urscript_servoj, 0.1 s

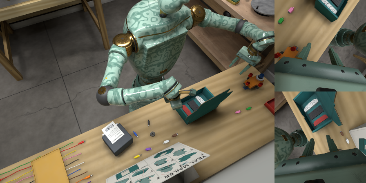R joints 94 46 -68 109 138 -110 30, 460 -146 187, -2 35 -94, 94 -32 -14, 41. L joints 66 59 -37 108 151 -136 28, 441 293 160, -6 -35 -93, -93 -32 18, 60. Torso joints 300. Base. Camera 778 -536 1027, -48 25 -84, 50 87 -2
servoj([1.6410, 0.8089, -1.1952, 1.8986, 2.4170, -1.9198, 0.5212]) # right
rq_move(160) # right
servoj([1.1562, 1.0339, -0.6376, 1.8779, 2.6363, -2.3754, 0.4811]) # left
rq_move(116) # left
set_torso([0.300])
set_base([0.000, 0.000, 0.0000])

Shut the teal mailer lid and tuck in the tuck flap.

servoj([1.6380, 0.8167, -1.1924, 1.9009, 2.4188, -1.9193, 0.5155]) # right
servoj([1.1623, 1.0308, -0.6426, 1.8831, 2.6363, -2.3749, 0.4902]) # left
set_base([0.004, 0.022, -0.0280])
